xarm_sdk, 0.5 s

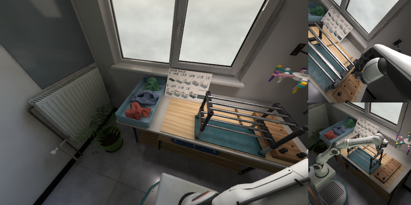R 564 -438 409, 2 0 -100, 96 27 2, 13, tips 22 47 176, 33 81 178, 9 83 178, -15 60 80, -31 59 72. Base. Camera 21 178 731, 70 22 -68, 29 -96 0
arm.set_servo_cartesian([564.2, -438.1, 408.5, 178.9, 0.5, 105.9])
arm.set_gripper_position(81)
arm.move_thumb(21.7, 47.4, 176.0)
arm.move_index(33.4, 80.6, 177.6)
arm.move_middle(9.1, 82.9, 177.8)
arm.move_ring(-14.5, 59.7, 79.8)
arm.move_little(-31.2, 59.0, 72.2)
base.move(0.0, 0.0, 0.0)

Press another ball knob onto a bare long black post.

arm.set_servo_cartesian([544.5, -328.6, 506.6, 178.7, 0.2, 103.7])
arm.set_gripper_position(1)
arm.move_thumb(22.7, 62.2, 171.5)
arm.move_index(31.8, 73.5, 175.0)
arm.move_middle(8.7, 73.6, 173.8)
arm.move_ring(-14.7, 60.7, 79.3)
arm.move_little(-30.4, 58.7, 72.5)
base.move(0.0, -0.2, 0.0)
